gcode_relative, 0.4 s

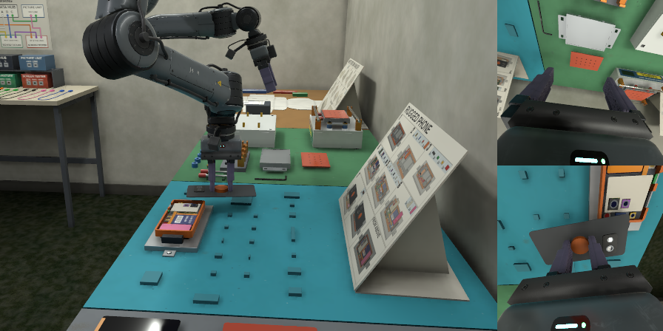R 168 -127 63, -1 0 -100, -99 -15 1, 33. L 276 248 256, 34 0 -94, 0 100 0, 94. Base. Camera 311 -1169 458, -7 95 -31, 100 8 1

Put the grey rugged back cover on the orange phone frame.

T1 G91 G1 X-31.9 Y-49.0 Z-0.1 A-0.4 B-0.3 C-41.0 S1.0
